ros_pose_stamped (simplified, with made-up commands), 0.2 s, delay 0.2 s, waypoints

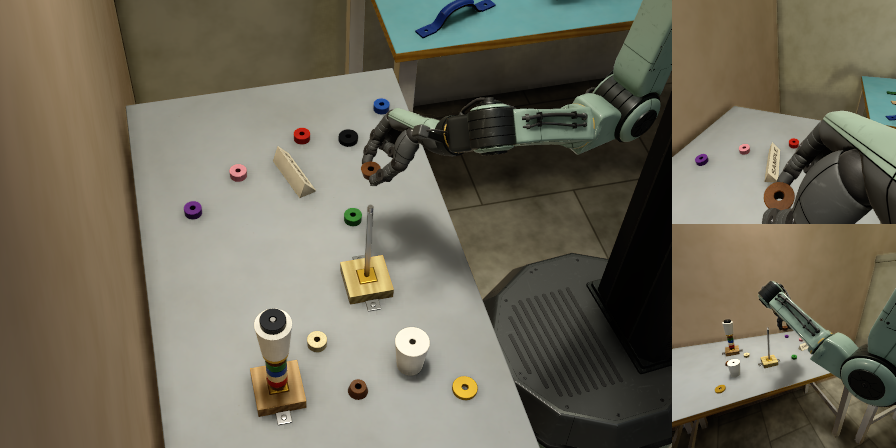R 596 -25 1018, 58 -4 -82, -6 -100 0, 15, tips 20 32 148, 20 78 150, 8 54 76, -14 52 68. Camera 1012 1035 2228, -20 -61 -77, -95 30 1
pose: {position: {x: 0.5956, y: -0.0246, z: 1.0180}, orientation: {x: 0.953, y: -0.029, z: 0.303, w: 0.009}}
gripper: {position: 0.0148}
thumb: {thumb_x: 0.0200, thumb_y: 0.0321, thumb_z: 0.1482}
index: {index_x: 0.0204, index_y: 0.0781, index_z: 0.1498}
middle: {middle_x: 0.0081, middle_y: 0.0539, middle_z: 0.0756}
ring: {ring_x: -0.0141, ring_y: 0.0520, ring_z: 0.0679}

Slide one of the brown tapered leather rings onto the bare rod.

pose: {position: {x: 0.6193, y: 0.0448, z: 1.0576}, orientation: {x: 0.953, y: -0.010, z: 0.303, w: 0.004}}
gripper: {position: 0.0001}
thumb: {thumb_x: 0.0209, thumb_y: 0.0422, thumb_z: 0.1460}
index: {index_x: 0.0216, index_y: 0.0680, index_z: 0.1471}
middle: {middle_x: 0.0081, middle_y: 0.0539, middle_z: 0.0755}
ring: {ring_x: -0.0142, ring_y: 0.0515, ring_z: 0.0678}
